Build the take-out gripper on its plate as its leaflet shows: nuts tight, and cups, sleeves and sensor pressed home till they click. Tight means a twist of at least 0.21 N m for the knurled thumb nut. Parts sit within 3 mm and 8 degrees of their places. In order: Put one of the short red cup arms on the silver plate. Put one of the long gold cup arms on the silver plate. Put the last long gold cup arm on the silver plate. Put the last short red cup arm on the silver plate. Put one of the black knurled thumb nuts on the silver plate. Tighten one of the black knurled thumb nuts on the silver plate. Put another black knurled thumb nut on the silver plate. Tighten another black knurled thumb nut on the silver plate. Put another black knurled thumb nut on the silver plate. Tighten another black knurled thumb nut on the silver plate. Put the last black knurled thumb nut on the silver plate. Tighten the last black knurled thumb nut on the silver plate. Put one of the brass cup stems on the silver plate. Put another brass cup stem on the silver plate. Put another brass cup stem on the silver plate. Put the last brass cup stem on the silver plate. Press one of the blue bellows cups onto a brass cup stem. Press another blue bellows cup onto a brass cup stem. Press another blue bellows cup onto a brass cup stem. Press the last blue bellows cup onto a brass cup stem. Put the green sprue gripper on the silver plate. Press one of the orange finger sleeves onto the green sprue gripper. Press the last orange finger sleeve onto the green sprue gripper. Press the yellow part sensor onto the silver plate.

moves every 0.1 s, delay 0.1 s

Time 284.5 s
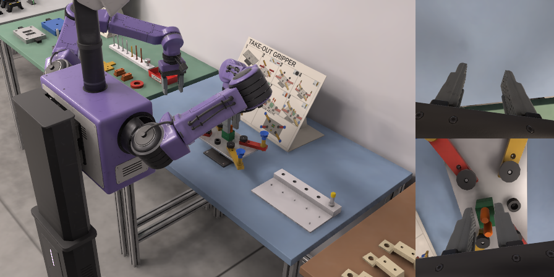C534 R521741627500600500424500436030e527657548 L468741693500600500406500465052e386666692

R503479497500501500500
R514470487500506500500
R527470475500511500500e502490469
R542481461499515500500e506497458
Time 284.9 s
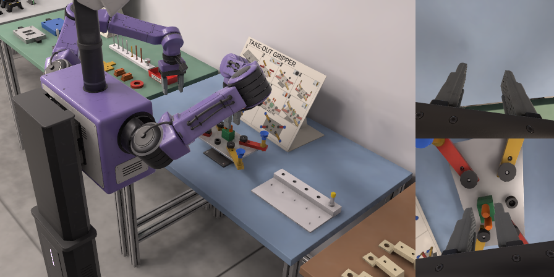C534 R524733624500600501421501439030e527653542 L468741693500600500406500465052e386666692

R551496452499518500500e509505454
R556506449499520500500e508510453
R556509449500520500500
R556509449500520500500
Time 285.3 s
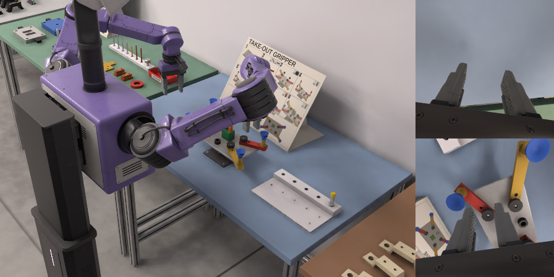C534 R542731607500600501409500459030e529656524 L468741693500600500406500465052e386666692

R555509448499520500500
R555509447499520500500e501516466
R556509447499520500500e501518469
R557510448499521500500e501517475
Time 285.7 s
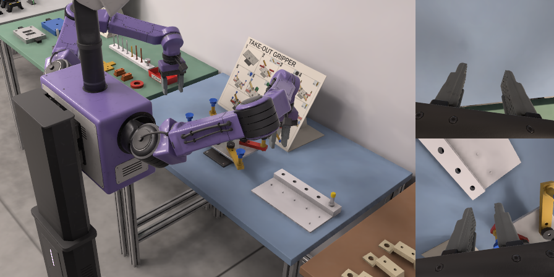C534 R562734588500600501401500483030e529662511 L468741693500600500406500465052e386667692

R556510448499521500500e500515480
R556510448499520499500e500514485
R555511449499520499500e501513490
R551518452499519499500e503512497
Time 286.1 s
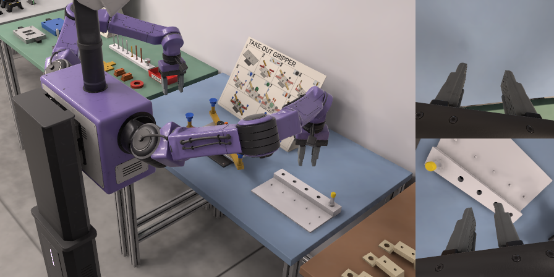C534 R582737568499600501400499509030e529667505 L468741693500600500406500465052e386666692

R544524459499516499500e505513502
R528524473499510499500
R513518488
R503509497
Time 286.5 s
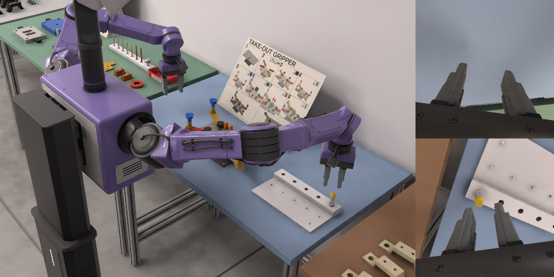C534 R596745554499600500404499527030e531671505 L468741693500600500406500465052e386666692

hold
hold
hold
R501502500
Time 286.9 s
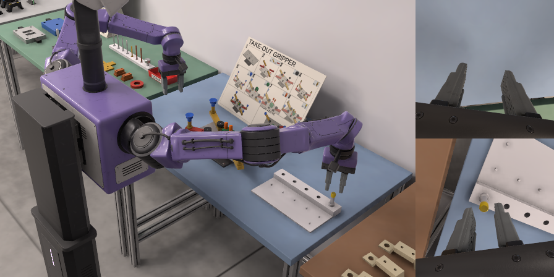C534 R596747554500600500404500527030e531672505 L468741693500600500406500465052e386666692

R501508500
R500515500
R500519499
R500519499
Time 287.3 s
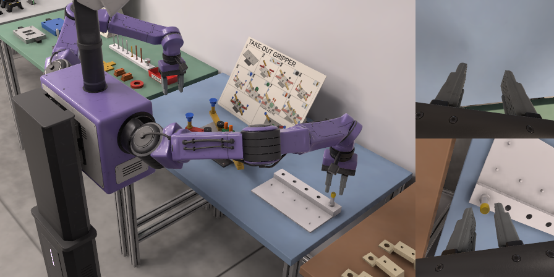C534 R596750554500600500404500527030e532673506 L468741693500600500406500465052e386666692

R500512500
R500505500
hold
hold
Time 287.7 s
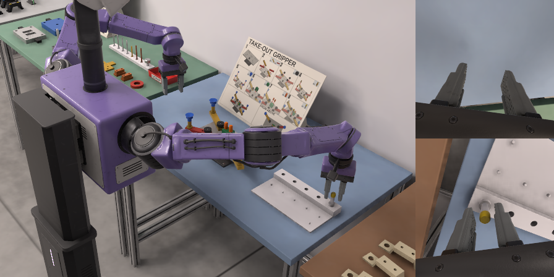C534 R596754554500600500404500527030e532674507 L468741693500600500406500465052e386666692

hold
R500500500501500500470
hold
hold
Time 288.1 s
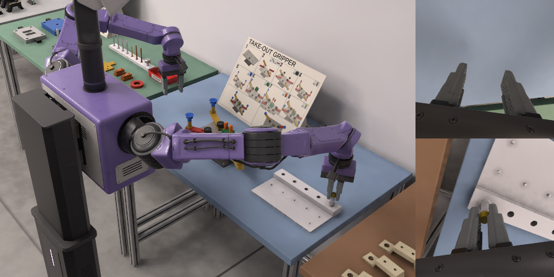C534 R596754554500600500404500527014e532674506 L468741693500600500406500465052e386666692

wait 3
R500498500
R499491500
R496482503
R482474513
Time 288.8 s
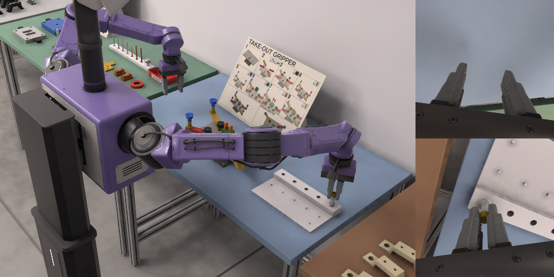C534 R596753554500600501404500527013e531673506 L468741693500600500406500465052e386666692

R465471526e493487491
R450476536e494486494
R443483542e495486499
R440488544e497484507
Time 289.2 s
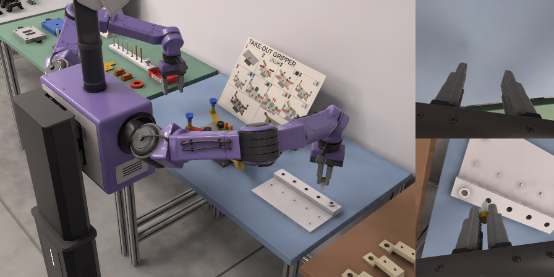C534 R583743564501600500404501527013e529667503 L468741693500600500406500465052e386666692

R439490545e498482513
R439490545e498480518
R439490545e498478524
R438490545e497478529
